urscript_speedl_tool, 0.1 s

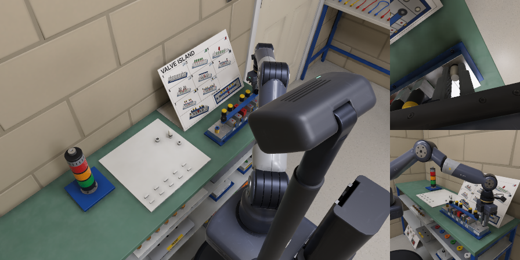R 293 1046 1136, 0 100 0, 86 0 52, 14. Base. Camera 1904, 0 76 65, 100 0 0

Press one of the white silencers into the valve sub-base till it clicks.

speedl(in_tool([0.000, 0.000, 0.000, 0.00, 0.00, 0.00]), a=5)
rq_move(255)
set_base([0.000, 0.000, 0.00])
